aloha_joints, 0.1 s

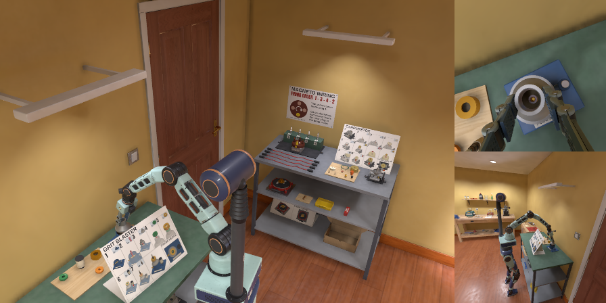R joints 19 47 8 81 -12 28 9, 705 -167 975, 39 -10 -92, -25 -97 0, 43. Torso joints 429. Base. Camera -415 1130 2307, 32 -82 -48, -93 -37 1
[0.331, 0.829, 0.140, 1.419, -0.208, 0.492, 0.155, 0.31, 0.429, 0.000, 0.000, 0.000]

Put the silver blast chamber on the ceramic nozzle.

[0.327, 0.849, 0.133, 1.426, -0.211, 0.463, 0.159, 0.24, 0.429, 0.000, 0.000, 0.000]
